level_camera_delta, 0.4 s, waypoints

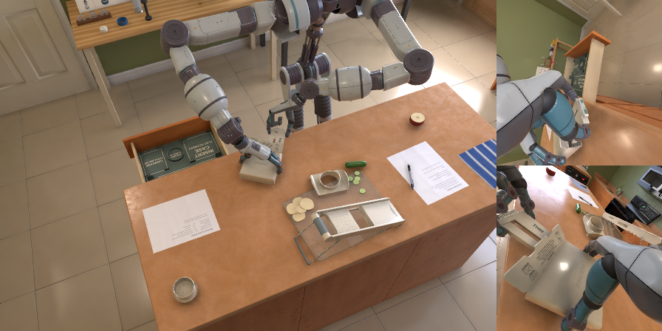R -15 1465 1113, 0 100 1, 96 0 -27, 119, tips 22 -29 143, 30 144 145, 6 143 146. L 70 1446 1291, -15 83 -53, 96 -1 -28, 40, tips 22 -15 153, 22 -97 155, 8 -56 78. Base. Camera 1681, -4 79 61, 100 5 0

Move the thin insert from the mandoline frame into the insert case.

R500501500500500500499t500520508i500483506m500491502 L497503491498500500485t502468495i504531493m500500500 B500500500
